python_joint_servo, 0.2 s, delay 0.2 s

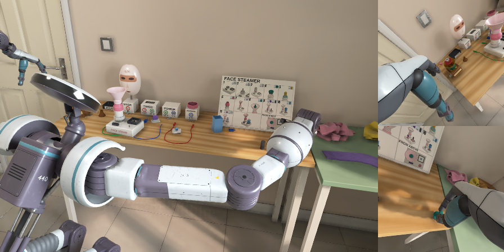R joints 130 73 -69 62 82 -65 -3, 847 -791 42, 6 -1 -100, 98 -17 6, 0, tips 22 44 153, 24 75 154, 9 54 92. L joints -33 80 132 117 102 -105 20, 447 556 275, 0 0 -100, -100 0 0, 119, tips 21 14 152, 30 -130 154, 6 -130 154. Torso joints 144. Base. Camera -417 -834 722, 79 41 -44, 47 -88 3
right.servo_j([2.267, 1.277, -1.196, 1.079, 1.438, -1.135, -0.054])
right.gripper.move(0.000)
right.move_thumb(0.022, 0.044, 0.153)
right.move_index(0.024, 0.075, 0.154)
right.move_middle(0.009, 0.054, 0.092)
left.servo_j([-0.580, 1.395, 2.307, 2.035, 1.787, -1.831, 0.343])
left.gripper.move(0.119)
left.move_thumb(0.021, 0.014, 0.152)
left.move_index(0.030, -0.130, 0.154)
left.move_middle(0.006, -0.130, 0.154)
torso.move(0.144)
base.move(0.000, 0.000, 0.000)

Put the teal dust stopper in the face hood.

right.servo_j([2.292, 1.271, -1.181, 1.080, 1.428, -1.173, -0.059])
right.move_thumb(0.022, 0.057, 0.149)
right.move_index(0.025, 0.064, 0.151)
right.move_middle(0.009, 0.054, 0.085)
